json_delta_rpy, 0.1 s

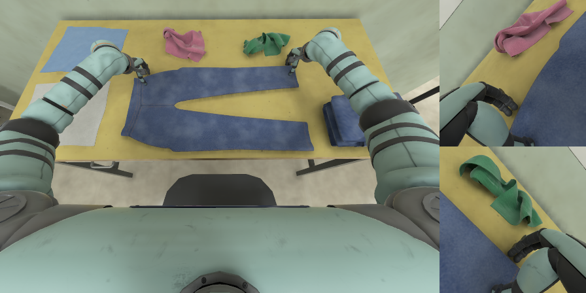R 672 -312 813, 0 0 -100, 100 1 0, 45, tips 12 10 104, 18 68 105, 4 68 105. L 616 321 815, 0 0 -100, -100 -1 0, 45, tips 13 -11 105, 18 -68 105, 4 -68 105. Base. Head 0 63. Camera 125 1 1325, 32 0 -95, 0 -100 0

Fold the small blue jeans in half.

{"left": {"position": {"x": 0.0, "y": -0.2, "z": -1.6}}}
